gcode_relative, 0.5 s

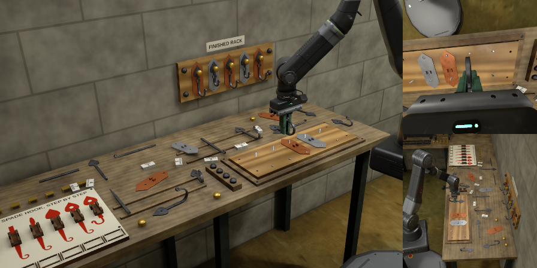R 426 257 926, -1 0 -100, 17 99 0, 9. Base. Camera -413 1349 1572, 69 -58 -43, -66 -75 -5

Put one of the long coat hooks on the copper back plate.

G91 G1 X-0.1 Y-0.3 Z0.1 A0.0 B0.0 C0.0 S0.2
M100 (base) -9.2 -65.6 0.0
